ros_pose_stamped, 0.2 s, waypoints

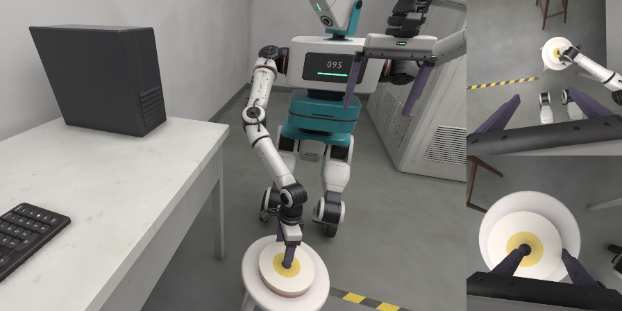R 530 -64 477, 1 0 -100, -94 -34 -1, 90. L 418 98 984, 0 0 -100, 0 -100 0, 128. Camera 1083 -83 1191, -82 -25 -52, -30 96 1
right_pose: {position: {x: 0.5302, y: -0.0637, z: 0.4773}, orientation: {x: -0.819, y: 0.574, z: -0.002, w: 0.003}}
right_gripper: {position: 0.0903}
left_pose: {position: {x: 0.4176, y: 0.0983, z: 0.9838}, orientation: {x: 1.000, y: 0.001, z: 0.000, w: 0.000}}
left_gripper: {position: 0.1280}

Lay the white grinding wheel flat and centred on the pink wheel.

right_pose: {position: {x: 0.5299, y: -0.0642, z: 0.4969}, orientation: {x: -0.815, y: 0.580, z: -0.002, w: 0.005}}
left_pose: {position: {x: 0.4178, y: 0.0985, z: 0.9840}, orientation: {x: 1.000, y: 0.001, z: 0.000, w: 0.000}}
